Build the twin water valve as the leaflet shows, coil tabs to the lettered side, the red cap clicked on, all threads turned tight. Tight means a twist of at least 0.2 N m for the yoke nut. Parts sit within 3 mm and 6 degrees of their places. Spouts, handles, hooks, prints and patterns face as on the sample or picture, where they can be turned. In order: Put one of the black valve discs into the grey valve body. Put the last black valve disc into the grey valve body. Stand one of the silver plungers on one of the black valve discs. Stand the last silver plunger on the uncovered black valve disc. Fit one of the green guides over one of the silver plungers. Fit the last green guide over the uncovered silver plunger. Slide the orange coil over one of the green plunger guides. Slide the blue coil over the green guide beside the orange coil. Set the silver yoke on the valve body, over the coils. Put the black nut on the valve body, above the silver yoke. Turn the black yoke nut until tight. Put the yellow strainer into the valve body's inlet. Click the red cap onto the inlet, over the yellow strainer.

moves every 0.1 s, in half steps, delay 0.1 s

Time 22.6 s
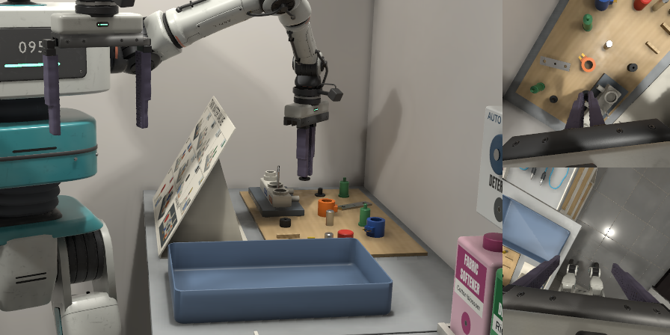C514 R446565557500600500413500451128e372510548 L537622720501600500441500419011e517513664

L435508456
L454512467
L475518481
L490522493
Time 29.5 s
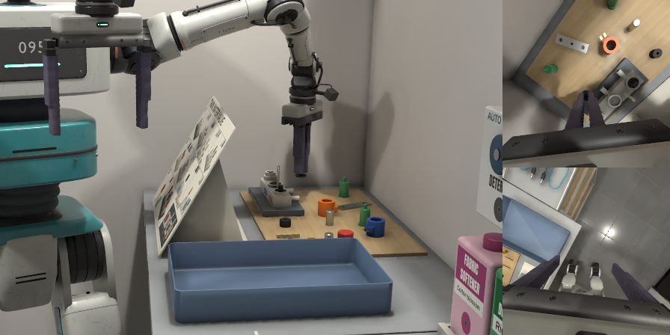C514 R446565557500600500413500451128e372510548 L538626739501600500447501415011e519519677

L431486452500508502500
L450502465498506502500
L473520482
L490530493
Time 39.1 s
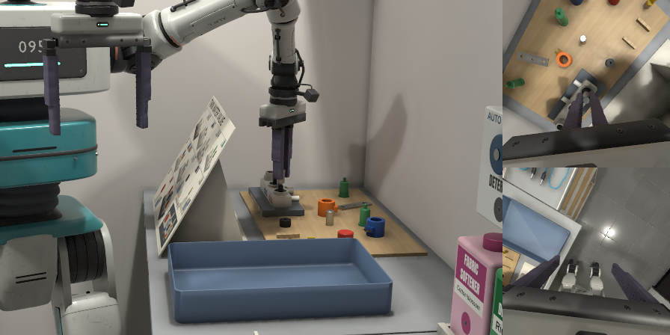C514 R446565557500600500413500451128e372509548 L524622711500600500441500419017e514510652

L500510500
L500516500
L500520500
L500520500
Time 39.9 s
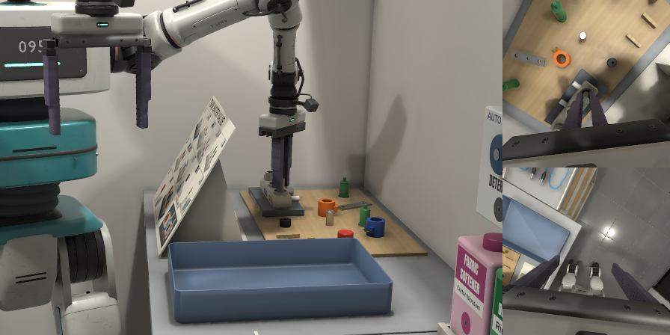C514 R446565557500600500413500451128e372509548 L524628711500600500441500419017e515512654

L500500498500502502510
L500500498500502502509
L500500500500500500500
hold
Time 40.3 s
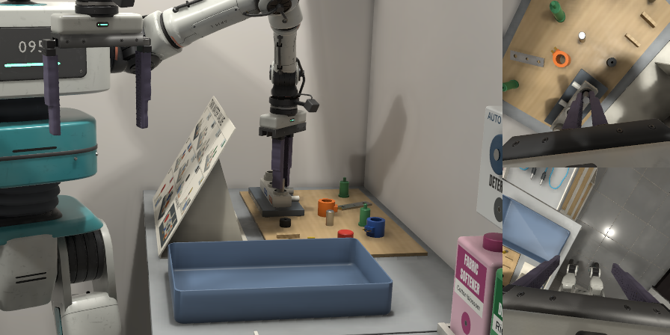C514 R446565557500600500413500451128e372509548 L524628711499600500441500419018e515512654

hold
hold
L500498500
L500488500
L502474500500500500508
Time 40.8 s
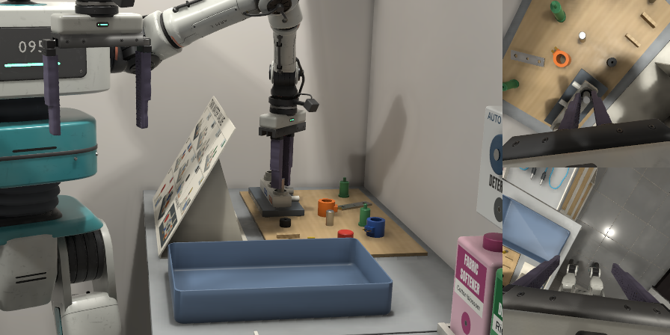C514 R446565557500600500413500451128e372509548 L524627711500600500441500419026e515512654

L504454498
L508442492e478474473
L521458479
L538484466
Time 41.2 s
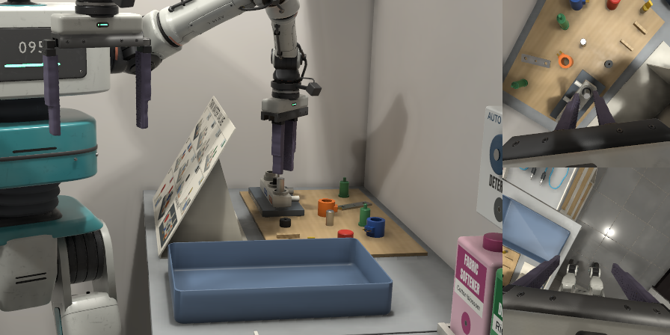C514 R446565557500600500413500451128e372510548 L525619710500600500441500419033e512508650

L555514455
L565534446
L569542442
L569542440
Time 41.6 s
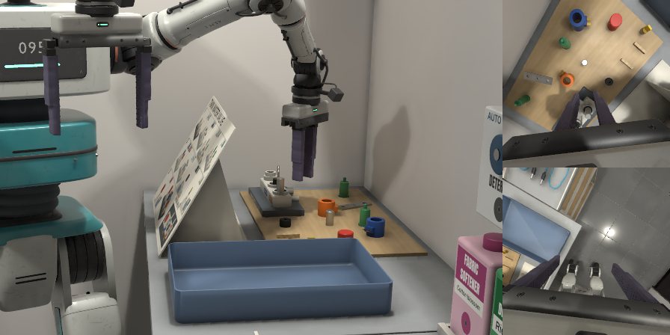C514 R446565557500600500413500451128e372510548 L538621699499600500441500419034e511511643

L563542446500500498500
L553540455
L534534472
L515526489
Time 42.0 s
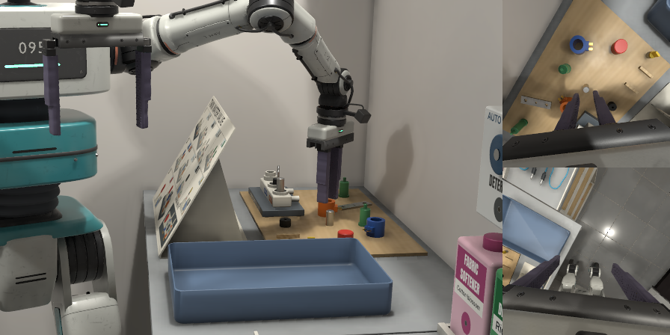C514 R446565557500600500413500451128e372510548 L551630688499600500441500419034e513520639

L504514498
hold
L500500500
hold
L500500500
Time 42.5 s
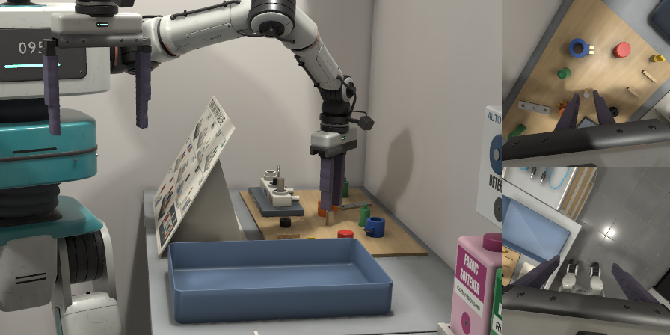C514 R446565557500600500413500451128e372510548 L552633688500600500441500419034e514522639

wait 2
L500506500
L498516500
L498526500
L500530500
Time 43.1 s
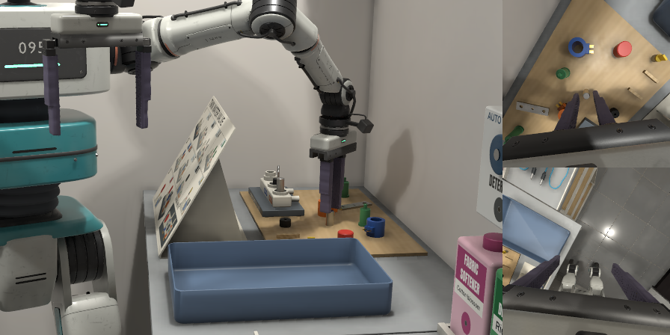C514 R446565557500600500413500451128e372510548 L551635688500600500441500419034e514523639

L500526500
L500518500
hold
L500502500
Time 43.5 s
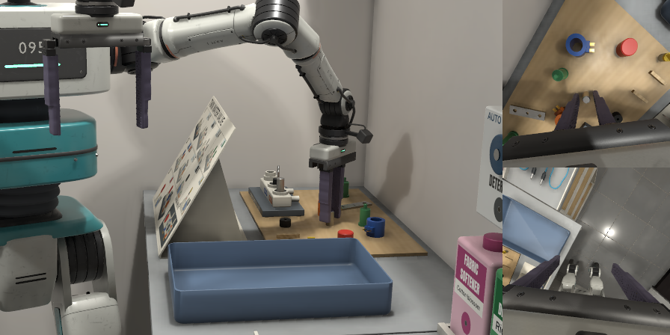C514 R446565557500600500413500451128e372510548 L551640688500600500441500419034e516526640

L500500500500500500466
hold
L500500500
hold
hold
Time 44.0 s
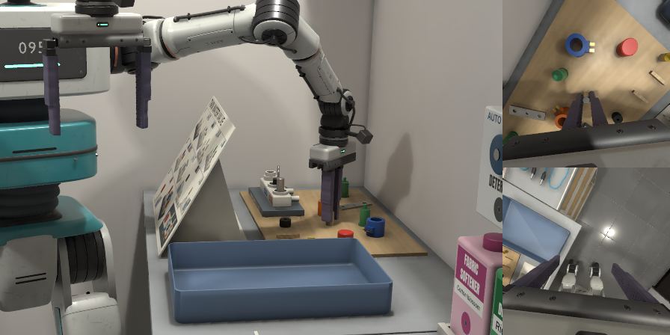C514 R446565557500600500413500451128e372510548 L551640688500600500441500419017e516526640

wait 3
L500486500
L496466504
L485442519e490458505
L474426536500502500500
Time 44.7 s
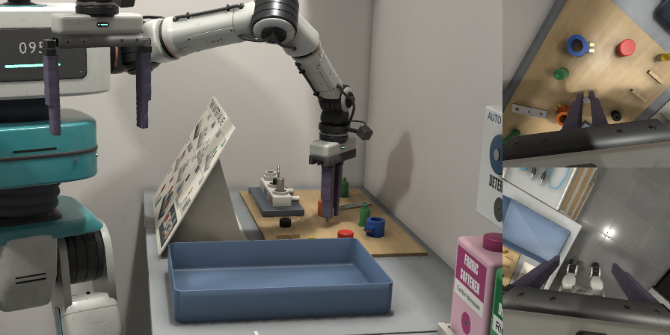C514 R446565557500600500413500451128e372510548 L551637688500600500441500419017e515524640

L459428553500506500500
L448438567500508500500
L442444576500508502500
L443446578500508502500
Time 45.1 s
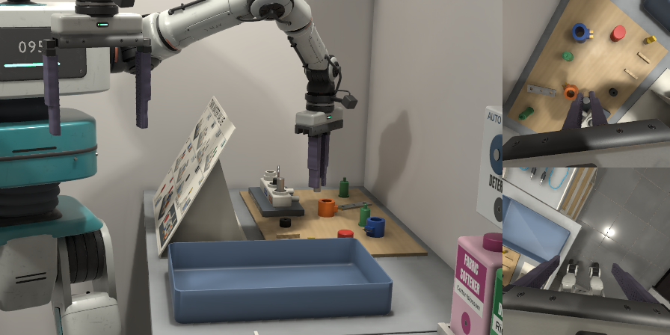C514 R446565557500600500413500451128e372510548 L543622699501600500438500421017e512513644

L443446578500508502500
L443450578500506502500
L444472573502506500500
L450502565502506500500
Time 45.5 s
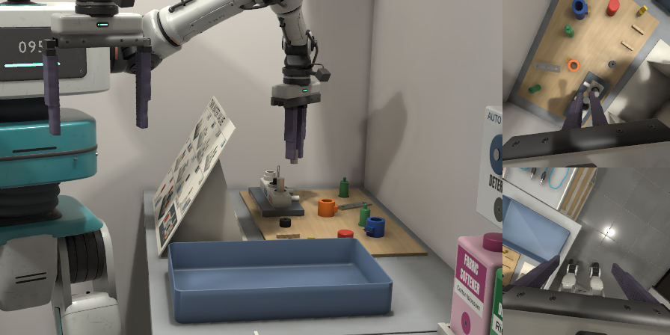C514 R446565557500600500413500451128e372510548 L530610716500600499434500425017e512507652

L465540548
L480566529
L491560513
L498540504
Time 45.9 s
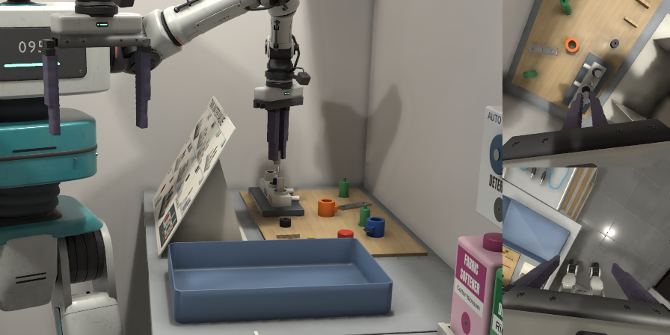C514 R446565557500600500413500451128e372510548 L522617727500600500432500427017e515510663

L500520500
hold
hold
hold
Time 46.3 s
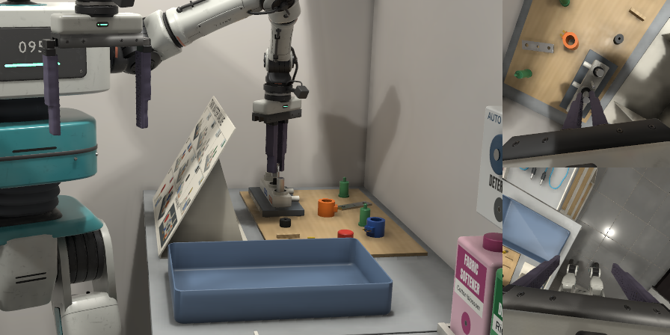C514 R446565557500600500413500451128e372510548 L521623727500600500432500427017e516512666

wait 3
L500504500
L500510500498500500500
L500516500
L500520500
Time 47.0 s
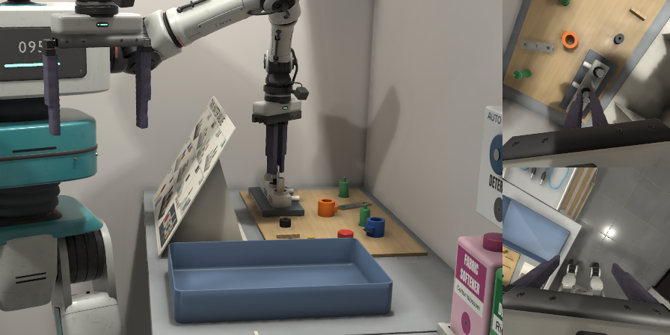C514 R446565557500600500413500451128e372510548 L521624727500600500432500427017e517512667

L500520500
L502516500
hold
L500502500
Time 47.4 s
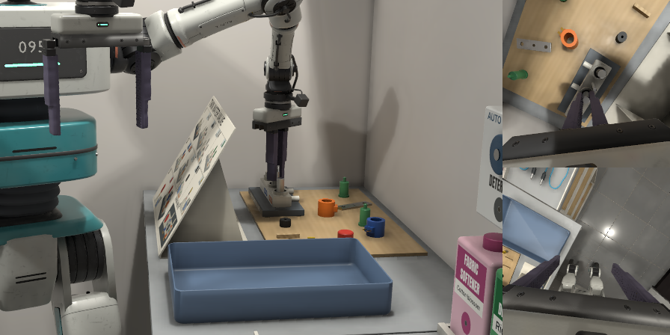C514 R446565557500600500413500451128e372510548 L522628727500600499432499427017e517514669

hold
hold
L500500500500500500510
L500500500500500500509
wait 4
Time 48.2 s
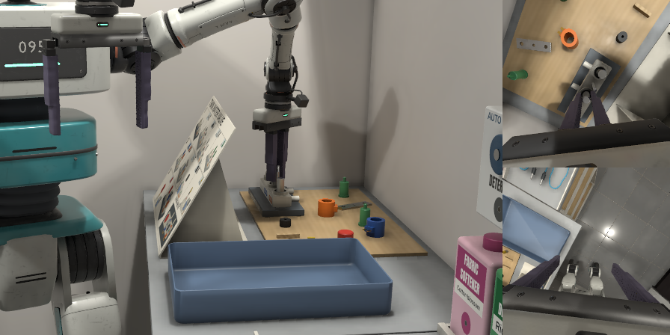C514 R446565557500600500413500451128e372510548 L522628727500600500432500427022e517514669

L500492500e496490500
L500478500
L500454498500500500514
L500426498
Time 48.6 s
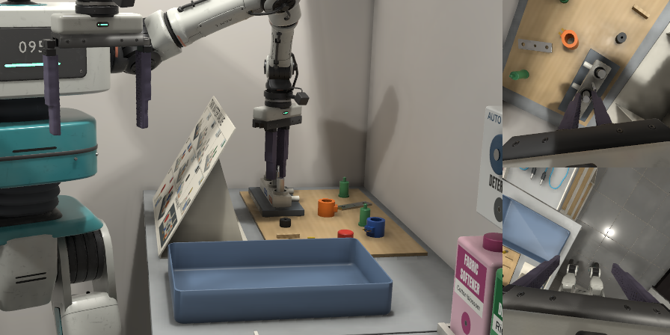C514 R446565557500600500413500451128e372510548 L522627727500600499432500427026e517512669

L512422491500504500500
L529442478500510500500
L550474461500518502500
L571504446500526502500
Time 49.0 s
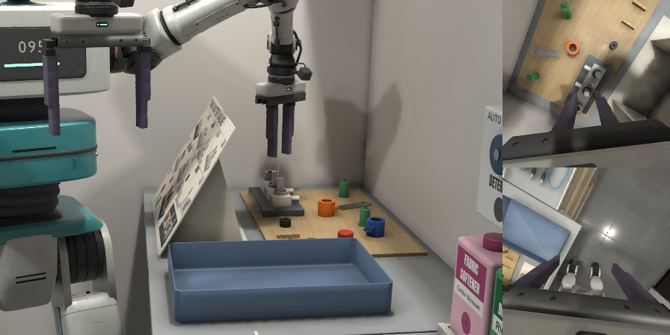C514 R446565557500600500413500451128e372510548 L524611725500600500429500429040e514507660

L582520437500532500500
L586524433500532498500
L584526433500532500500
L584526433500532500500
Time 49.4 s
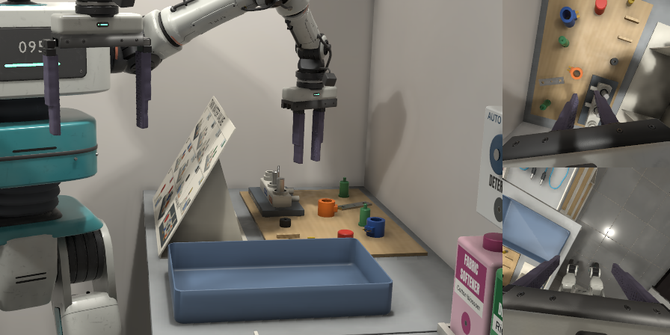C514 R446565557500600500413500451128e372509548 L541614712500600500415500447040e513509652

L586524433498532498500
L586524433498532498500
L579528439500526498500
L569536446500518498500
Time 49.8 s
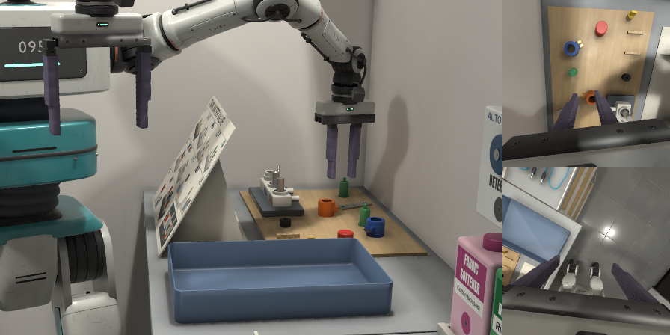C514 R446565557500600500413500451128e372509548 L560619697499600500405499469040e515516648

L550538461500510498500
L525536482
L508526496
L502512500
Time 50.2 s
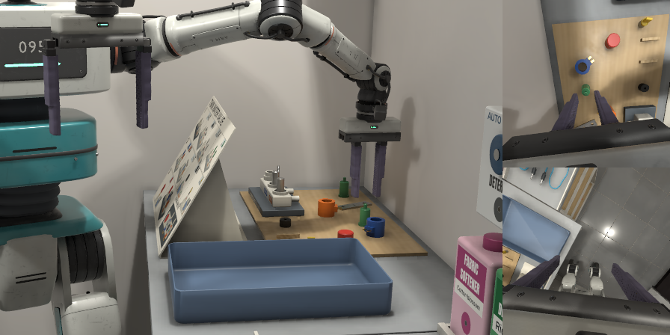C514 R446565557500600500413500451128e372509548 L571627688499600501402500478040e518525648

hold
hold
hold
hold
L500512498500502500500
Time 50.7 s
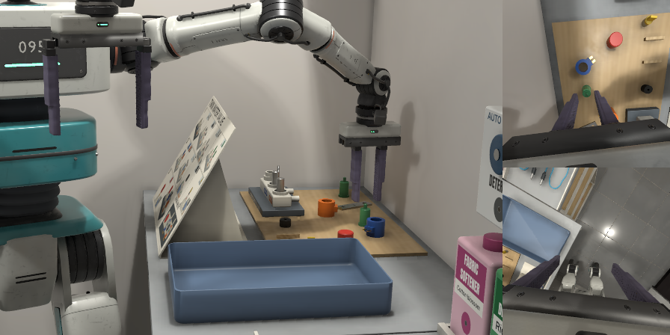C514 R446565557500600500413500451128e372510548 L571629688500600500403500478040e518526648

L498524498
L498536500e509516513
L500540500
L500536500498500500500
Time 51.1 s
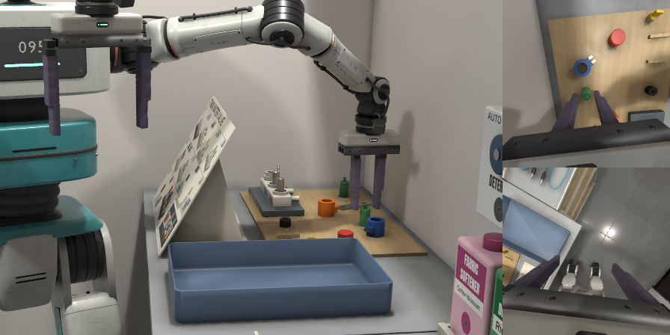C514 R446565557500600500413500451128e372510548 L571635688500600500402500479040e519528649

L500528500
L500516500500500500500
hold
hold
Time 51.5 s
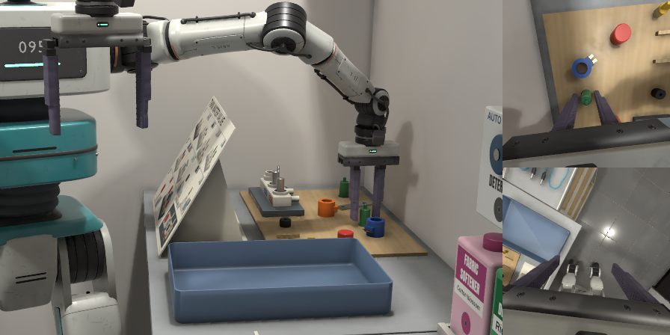C514 R446565557500600500413500451128e372510548 L571640688500600500402500479040e520531651

L500498500500500500460
hold
L500500500
hold
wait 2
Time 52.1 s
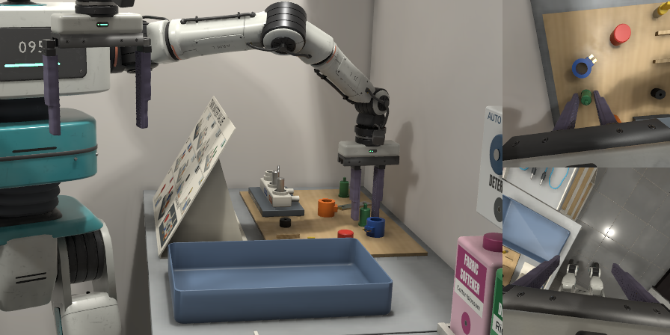C514 R446565557500600500413500451128e372510548 L571639688500600500402500479026e520531651

hold
hold
L500486500
L496470502
L479450509
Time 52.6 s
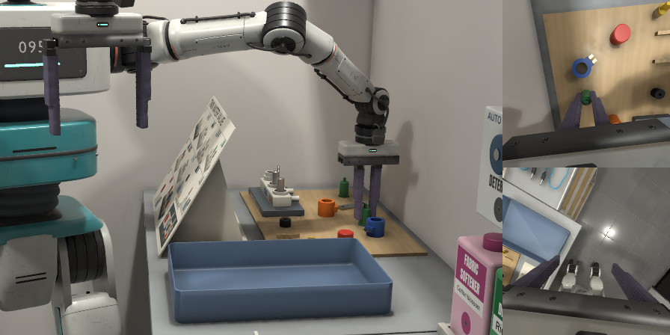C514 R446565557500600500413500451128e372510548 L571639688500600500402500479023e520531651

L459438518
L438442530
L420454539
L412462543
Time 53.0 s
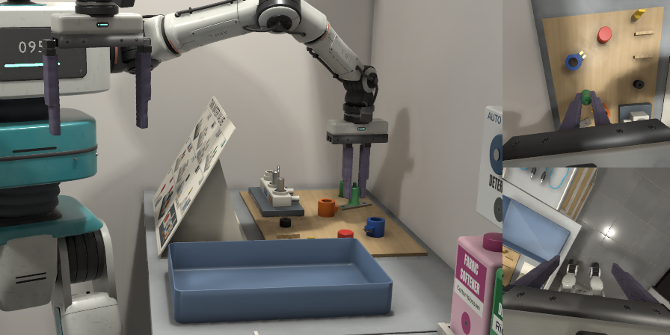C514 R446565557500600500413500451128e372510548 L563627692501600500402500479023e516519648

L411464545
L410466543
L410466543
L414466541e479458515
